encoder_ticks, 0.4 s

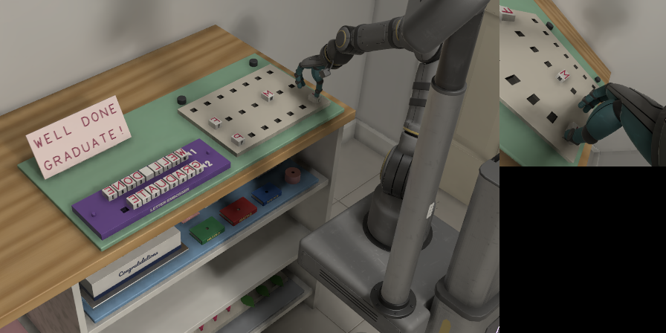R joints 69 30 48 105 -6 21 -29, 511 -177 67, 0 0 -100, 100 3 0, 43, tips 13 11 105, 17 67 105, 4 67 105. Torso joints 524. Base. Camera -519 987 1146, 55 -51 -66, -66 -75 3
2831,2385,2589,3247,1984,2291,1720,43,13,11,105,17,67,105,4,67,105,524,0,0,2048

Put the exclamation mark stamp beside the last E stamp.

2862,2407,2596,3239,1984,2294,1687,43,13,11,105,17,67,105,4,67,105,524,0,0,2048
